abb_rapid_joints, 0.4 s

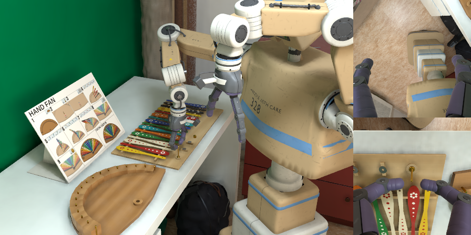R joints 107 62 -128 138 -68 -13 123, 242 -353 786, 0 0 -100, 79 62 0, 23, tips 0 -20 130, 0 20 131. L joints 165 0 -145 84 -50 78 -105, 373 168 1168, 0 0 -100, 0 -100 0, 126, tips 0 75 146, 0 -74 147. Torso joints 435. Base. Camera 903 969 1678, -39 -80 -46, -90 44 0
T_ROB_R: MoveAbsJ [107.1,61.8,-128.0,137.8,-67.7,-13.3,123.1], vmax, fine, tool0;
T_ROB_R: g_MoveTo 23.4;
T_ROB_R: Set_thumb [0.0,-20.1,129.9];
T_ROB_R: Set_index [0.0,19.9,130.7];
T_ROB_L: MoveAbsJ [165.2,-0.4,-145.0,83.6,-49.9,77.6,-105.4], vmax, fine, tool0;
T_ROB_L: g_MoveTo 126.1;
T_ROB_L: Set_thumb [0.0,74.6,146.0];
T_ROB_L: Set_index [0.0,-74.0,146.6];
Set_torso [434.7];
Set_base [0.0,0.0,0.0];

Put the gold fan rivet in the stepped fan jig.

T_ROB_R: MoveAbsJ [101.8,61.7,-126.1,135.4,-66.7,-16.0,121.0], vmax, fine, tool0;
T_ROB_R: g_MoveTo 23.3;
T_ROB_R: Set_thumb [0.0,-20.0,129.8];
T_ROB_R: Set_index [0.0,19.8,130.9];
T_ROB_L: MoveAbsJ [165.1,-0.3,-144.9,83.7,-49.9,77.5,-105.4], vmax, fine, tool0;
